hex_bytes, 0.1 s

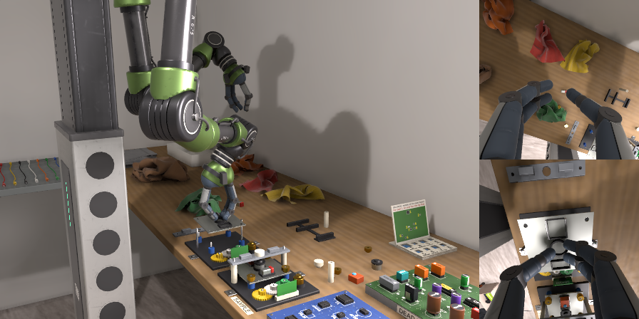R -63 435 1237, 1 100 7, 89 -4 46, 11, tips 0 -14 145, 12 15 147, -12 13 147. L 4 190 1677, 22 96 17, 70 -3 -71, 20, tips 0 20 146, 12 -18 147, -12 -18 147. Base. Camera 1330, 0 22 98, 100 2 0

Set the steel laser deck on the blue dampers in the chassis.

7FC7FB83A8117ED804FFF800800800800800800800800800800800800800800800D6C800800800800800800800800800800800800
